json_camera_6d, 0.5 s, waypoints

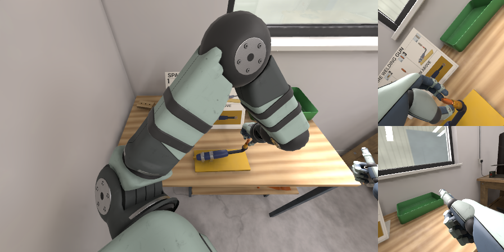R 465 117 451, -46 -21 86, 82 -48 32, 0, tips 55 80 67, 19 34 50, 5 31 48, -10 29 45. L 235 57 582, 2 66 75, 5 75 -66, 18, tips 13 -24 104, 20 -55 106, 5 -55 105, -8 -34 55. Base. Head 52 49. Camera 1488, 0 -66 -75
{"right": {"position": [0.465, 0.117, 0.451], "rotation": [-0.344, -0.854, -0.390, 0.820, -0.476, 0.319], "gripper": 0.000, "thumb": [0.055, 0.080, 0.067], "index": [0.019, 0.034, 0.050], "middle": [0.005, 0.031, 0.048], "ring": [-0.010, 0.029, 0.045]}, "left": {"position": [0.235, 0.057, 0.582], "rotation": [0.999, -0.044, 0.019, 0.046, 0.752, -0.658], "gripper": 0.018, "thumb": [0.013, -0.024, 0.104], "index": [0.020, -0.055, 0.106], "middle": [0.005, -0.055, 0.105], "ring": [-0.008, -0.034, 0.055]}, "base": [0.000, 0.000, 0.000], "head": [0.900, 0.850]}

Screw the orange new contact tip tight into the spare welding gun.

{"right": {"position": [0.464, 0.116, 0.451], "rotation": [-0.346, -0.854, -0.388, 0.819, -0.476, 0.319], "gripper": 0.000, "thumb": [0.054, 0.080, 0.067], "index": [0.020, 0.037, 0.047], "middle": [0.004, 0.036, 0.045], "ring": [-0.010, 0.031, 0.041]}, "left": {"position": [0.235, 0.057, 0.583], "rotation": [0.819, -0.440, 0.369, 0.574, 0.612, -0.544], "gripper": 0.018, "thumb": [0.012, -0.023, 0.105], "index": [0.020, -0.055, 0.106], "middle": [0.005, -0.055, 0.105], "ring": [-0.008, -0.034, 0.055]}, "base": [0.000, 0.000, 0.000], "head": [0.898, 0.850]}
